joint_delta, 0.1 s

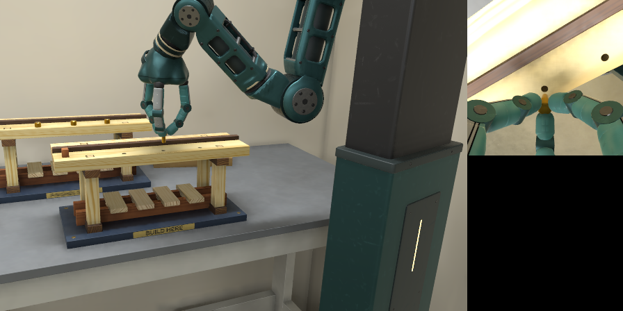R joints -65 2 133 -31 -104 -146, 258 251 215, 1 0 -100, -97 -25 -1, 9, tips 0 -13 152, 11 6 152, -11 6 152. Torso joints 812. Base. Camera -501 714 425, 73 -63 -28, -64 -77 5

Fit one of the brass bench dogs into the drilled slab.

R501493490504515510491t500508496i489494494m511494493 B500500500
